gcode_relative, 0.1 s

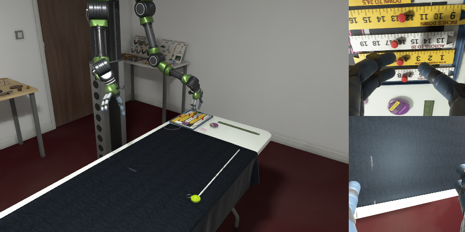R 520 -532 336, 47 -40 -79, 0 -89 46, 126, tips 0 -75 146, 12 74 147, -12 74 147. L 524 314 89, 0 0 -100, 13 99 0, 30, tips 0 24 146, 12 -23 146, -12 -23 146. Base. Camera 1543 -1458 903, -52 75 -40, 81 58 3

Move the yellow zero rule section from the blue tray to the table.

T2 G91 G1 X1.8 Y-1.7 Z-4.5 A0.0 B0.0 C0.0 S30.7
